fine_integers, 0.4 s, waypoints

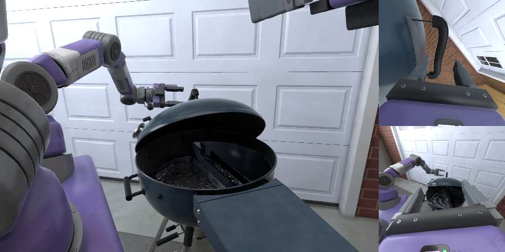R 380 -197 1099, 21 97 -9, 96 -19 20, 94. L 566 543 837, 95 -30 -10, 26 55 79, 60. Camera 115 -429 1050, 43 85 -31, 89 -46 -3
37972,-19732,109881,-13459,-13355,-14471,9400,56635,54271,83712,9761,13812,4655,6028

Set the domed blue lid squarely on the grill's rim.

37979,-19729,109883,-13459,-13355,-14470,9400,63127,52241,82935,9783,13754,4676,6028
